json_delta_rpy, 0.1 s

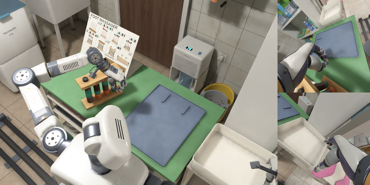R 354 -518 272, 0 0 -100, 100 0 0, 96, tips 15 -12 123, 21 106 124, 4 106 125, -13 107 122, -28 104 102. L 505 236 205, 0 0 -100, -32 95 0, 10, tips 16 -33 124, 23 -58 125, 6 -58 125, -10 -42 56, -22 -42 51. Base. Camera -203 -269 1186, 57 31 -76, 48 -88 0

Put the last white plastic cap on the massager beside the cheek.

{"left": {"position": {"x": 10.2, "y": 20.9, "z": 7.7}, "rotation": {"roll": -0.1, "pitch": -0.2, "yaw": -0.2}, "grip": 0.00}}
